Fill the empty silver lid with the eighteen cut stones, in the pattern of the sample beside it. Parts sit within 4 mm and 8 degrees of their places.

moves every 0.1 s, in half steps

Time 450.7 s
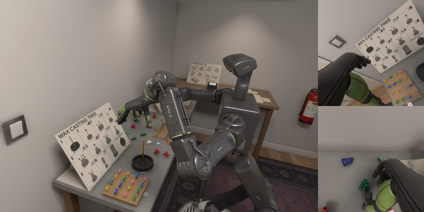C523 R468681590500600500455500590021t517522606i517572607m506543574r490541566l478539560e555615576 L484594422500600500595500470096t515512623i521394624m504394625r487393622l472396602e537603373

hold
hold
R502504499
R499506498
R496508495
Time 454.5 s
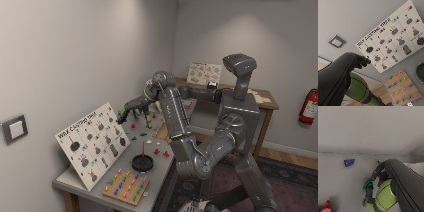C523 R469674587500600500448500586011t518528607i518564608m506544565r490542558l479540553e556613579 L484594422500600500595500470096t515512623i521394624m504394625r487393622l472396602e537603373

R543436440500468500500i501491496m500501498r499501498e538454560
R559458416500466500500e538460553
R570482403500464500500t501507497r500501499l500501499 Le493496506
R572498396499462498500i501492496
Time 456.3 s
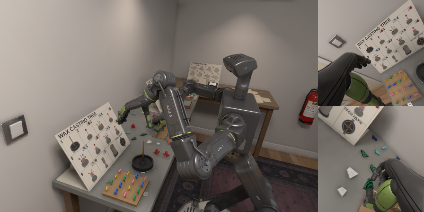C523 R510666527500600500403500526011t517528607i517564609m506545563r490543556l478542551e564606590 L484594422500600500595500470096t515512623i521394624m504394625r487393622l472396602e537603373

B500492500
B500487500
B500481500
B500475500
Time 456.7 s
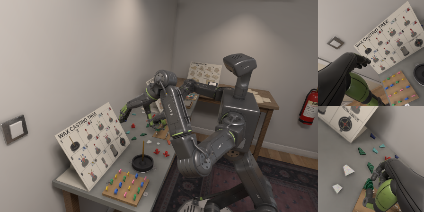C523 R511666532500600500403500526011t517528607i517564609m506545563r490543556l478542551e566606596 L486594427500600500595500470096t515512623i521394624m504394625r487393622l472396602e538603379

B500469500
B500464500
B500459500
B500455500
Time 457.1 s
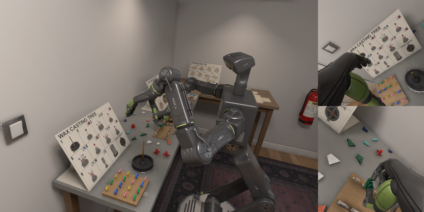C523 R516666547500600500403500526011t517528607i517564609m506545563r490543556l478542551e571606611 L490594442500600500595500470096t515512623i521394624m504394625r487393622l472396602e543603394

B500451500
B500446500
R505502509 B500442500
B500439500
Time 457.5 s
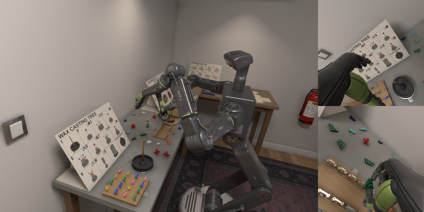C523 R523666569500600500403500526011t517528607i517564609m506545563r490543556l478542551e578606634 L498594464500600500595500470096t515512623i521394624m504394625r487393622l472396602e550603416

B501436500
R502500493500498500500 B501434500
R501500496 B500433500
B500431500
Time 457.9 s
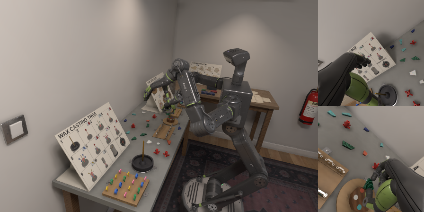C523 R532666597501600500403501525011t517528607i517564609m506545563r490543556l478542551e587605661 L506594492500600500595500470096t515512623i521394624m504394625r487393622l472396602e559603443

B500429500
B500429500
B500428499
B500428499
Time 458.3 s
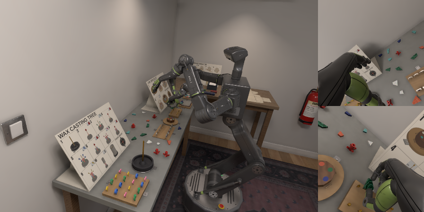C523 R542666628500600499403500525011t517528607i517564609m506545563r490543556l478542551e596605691 L516593523500600500595500470096t515512623i521394624m504394625r487393622l472396602e569603474

B500430500
B500432501
B500433500
B500435500
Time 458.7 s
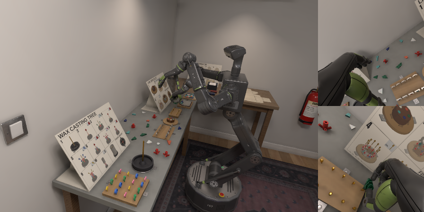C523 R551666656501600500403501525011t517528607i517564609m506545563r490543556l478542551e605605720 L525594551500600500595500470096t515512623i521394624m504394625r487393622l472396602e578603503

B500438500
B500441500
B500445500
B500449500
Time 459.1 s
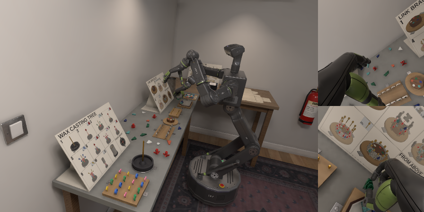C523 R559666682500600500403501525011t517528607i517564609m506545563r490543556l478542551e614605745 L533594577500600500595500470096t515512623i521394624m504394625r487393622l472396602e586603528

B500453500
B501457500
B501462500
B500467500
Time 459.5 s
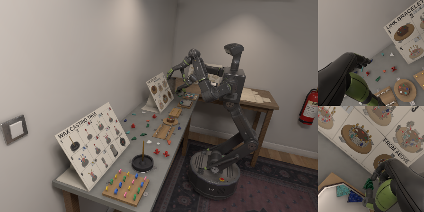C523 R565666700500600500403501525011t517528607i517564609m506545563r490543556l478542551e619605764 L539594595500600500595500470096t515512623i521394624m504394625r487393622l472396602e592603546

R501502498 B500473500
B500479500
B500484500
B500489500
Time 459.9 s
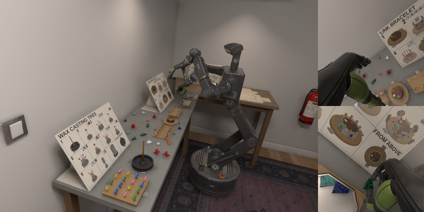C523 R568666710500600500403501525011t517528607i517564609m506545563r490543556l478542551e622606773 L542594605500600500595500470096t515512623i521394624m504394625r487393622l472396602e595603556

Rt500504498
hold
hold
hold
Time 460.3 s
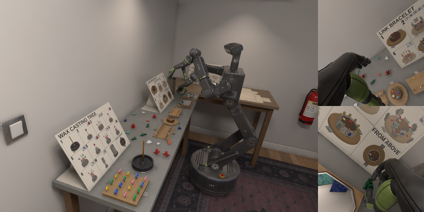C523 R568666710501600500403501525011t517528607i517564609m506545563r490543556l478542551e623606774 L542594606500600500595500470096t515512623i521394624m504394625r487393622l472396602e595603557

hold
hold
hold
hold
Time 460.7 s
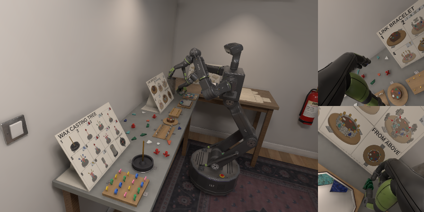C523 R568666711501600500403501525011t517528607i517564609m506545563r490543556l478542551e623606775 L542594606500600500595500470096t515512623i521394624m504394625r487393622l472396602e595603557

hold
R513502486500498500500
R525504472500494500500
R531518464500492500500
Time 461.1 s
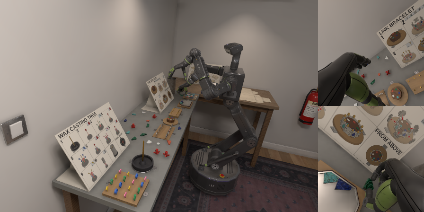C523 R570666707501600500403501523011t517528607i517564609m506545563r490543556l478542551e622606773 L542594606500600500595500470096t515512623i521394624m504394625r487393622l472396602e595603557

R531532462501492502500
R522538475501492502500
R510536493500494500500
R502524501
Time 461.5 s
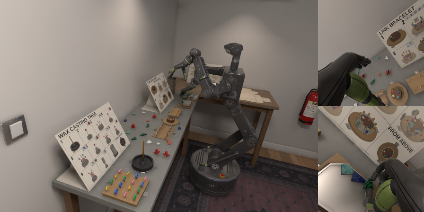C523 R575673702500600500402500518011t517528607i517564609m506545563r490543556l478542551e620611771 L542594605500600500595500470096t515512623i521394624m504394625r487393622l472396602e595603557

hold
R502502501
hold
hold
R506504505
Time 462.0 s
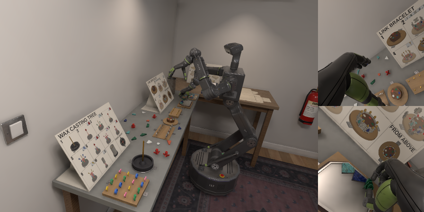C523 R575674702500600500402500517011t517528607i517564609m506545563r490543556l478542551e620612771 L542594606500600500595500470096t515512623i521394624m504394625r487393622l472396602e595603557

R507506509
R509508508
R509508508e504494505
R506508507e501490502
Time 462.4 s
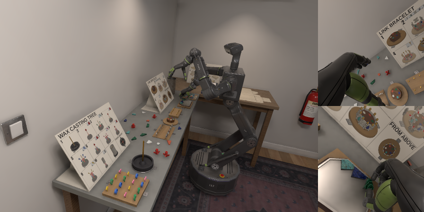C523 R576676703500600500402500517011t517528607i517564609m506545563r490543556l478542551e621612772 L542594606500600500595500470096t515512623i521394624m504394625r487393622l472396602e595603557

R503510503
R502512501
R502510501
R502510501
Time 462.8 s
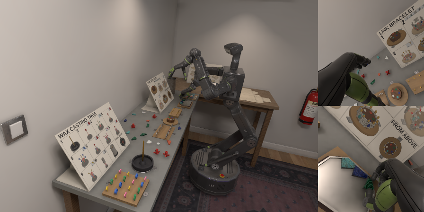C523 R576677704500600500402500517011t517528607i517564609m506545563r490543556l478542551e621612772 L542594606500600500595500470096t515512623i521394624m504394625r487393622l472396602e595603557

R502510501
R502508501
R502506501
R502506499
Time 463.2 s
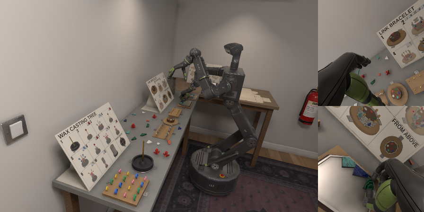C523 R576679704500600500402500518012t517528607i517564609m506545563r490543556l478542551e621613772 L542594606500600500595500470096t515512623i521394624m504394625r487393622l472396602e595603557

R502502501
hold
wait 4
R500500500
R498500501
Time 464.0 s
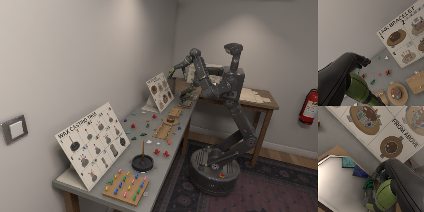C523 R576678704500600500402500518012t517528607i517564609m506545563r490543556l478542551e621613772 L542594606500600500595500470096t515512623i521394624m504394625r487393622l472396602e595603557

R496500499
R496500499
R496500501
R496502501
